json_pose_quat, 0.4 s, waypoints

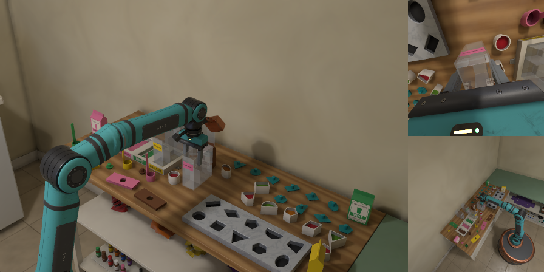R 725 203 146, 0 0 -100, -41 91 0, 58. Base. Camera 2 -1083 1103, 45 74 -50, 86 -51 2
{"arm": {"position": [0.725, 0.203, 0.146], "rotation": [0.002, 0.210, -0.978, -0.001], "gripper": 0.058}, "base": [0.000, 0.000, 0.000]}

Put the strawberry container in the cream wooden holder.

{"arm": {"position": [0.719, 0.227, 0.253], "rotation": [0.000, 0.210, -0.978, -0.002], "gripper": 0.053}}
